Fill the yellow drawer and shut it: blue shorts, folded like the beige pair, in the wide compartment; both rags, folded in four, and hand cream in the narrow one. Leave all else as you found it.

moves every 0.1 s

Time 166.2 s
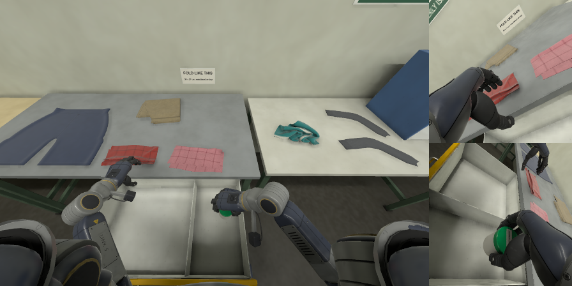C549 R515648288500600501405499530047t515516624i521577625m504579625r488571622l472574609e590625231 L419639325502592538501538408070t515495624i521411625m504411625r487410621l473408608e454630221 E500550

R492510457500491500500e533480496
R492512458500491500500e530480498
R493513459500491500500e524482499
R494514461499491500500e519485500
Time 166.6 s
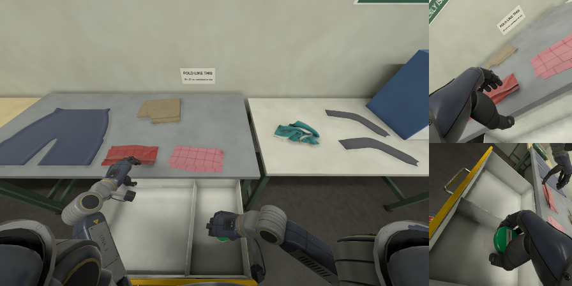C549 R511654268500600501401500515047t515516624i521577625m504579625r488571622l472574609e602616229 L419638325501592538501538408070t515495624i521411625m504411625r487410621l473408608e454630221 E500550

R494515464499490501500
R495518469500490501500
R496520474500491500500
R497523480
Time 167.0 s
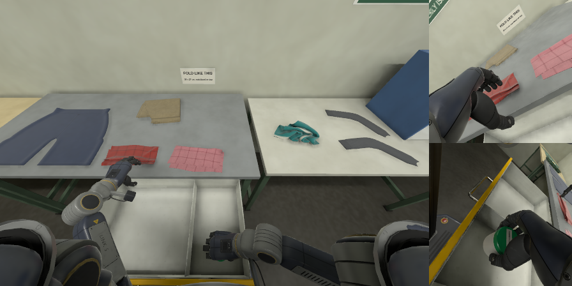C549 R509662256500600500400500502047t515516624i521577625m504579625r488571622l472574609e607613231 L419639325501592538501538408070t515495624i521411625m504411625r487410621l473408608e454630221 E500550

R498525486t502520496
R499523491
R499517494
R500509497
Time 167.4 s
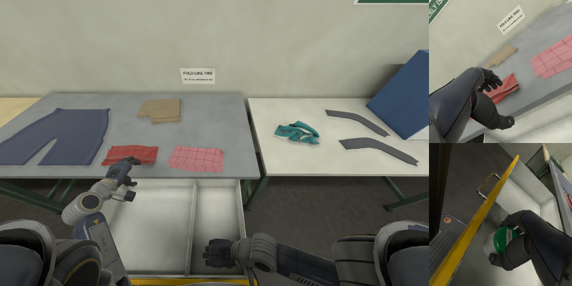C549 R508671252500600500400500502047t515516624i521577625m504579625r488571622l472574609e607612230 L419639325501592538501538408070t515495624i521411625m504411625r487410621l473408608e454630221 E500550

hold
hold
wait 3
R499499499
hold
